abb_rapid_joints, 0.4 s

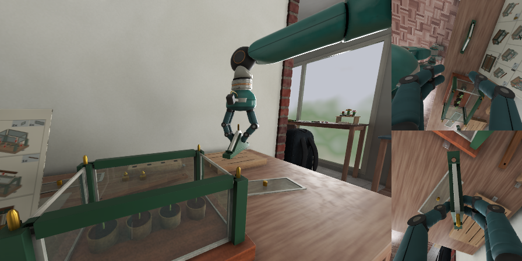R joints 104 70 -95 82 108 -81 0, 530 -320 166, 1 0 -100, 86 51 1, 16, tips 0 -16 144, 12 16 146, -12 17 146. L joints 115 89 -73 123 -57 100 77, 315 255 311, -1 0 -100, 97 26 -1, 45, tips 0 32 146, 12 -31 147, -12 -31 147. Torso joints 482. Base. Head -22 8. Camera 194 -35 248, 92 -37 -14, -37 -93 0
T_ROB_R: MoveAbsJ [103.9,69.6,-94.8,81.7,108.1,-80.9,-0.4], vmax, fine, tool0;
T_ROB_R: g_MoveTo 15.7;
T_ROB_R: Set_thumb [0.0,-16.4,144.4];
T_ROB_R: Set_index [11.5,16.4,146.1];
T_ROB_R: Set_middle [-11.5,16.6,145.8];
T_ROB_L: MoveAbsJ [115.0,89.1,-72.7,123.2,-56.7,99.7,77.2], vmax, fine, tool0;
T_ROB_L: g_MoveTo 45.2;
T_ROB_L: Set_thumb [0.0,31.5,145.6];
T_ROB_L: Set_index [11.5,-30.6,146.6];
T_ROB_L: Set_middle [-11.5,-30.9,146.9];
Set_torso [481.9];
Set_base [0.0,0.0,0.0];
Set_head [-21.9,8.0];

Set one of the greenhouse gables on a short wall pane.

T_ROB_R: MoveAbsJ [111.1,70.0,-90.7,96.1,111.3,-85.2,-17.3], vmax, fine, tool0;
T_ROB_R: g_MoveTo 0.8;
T_ROB_R: Set_thumb [0.0,12.4,128.8];
T_ROB_R: Set_index [11.5,-7.9,135.4];
T_ROB_R: Set_middle [-11.5,-6.6,135.9];
T_ROB_L: MoveAbsJ [115.3,89.2,-72.5,123.2,-56.6,99.8,77.3], vmax, fine, tool0;
T_ROB_L: g_MoveTo 45.5;
T_ROB_L: Set_thumb [0.0,31.7,145.6];
T_ROB_L: Set_index [11.5,-31.2,146.6];
T_ROB_L: Set_middle [-11.5,-31.1,146.9];
Set_base [0.1,-0.1,0.0];
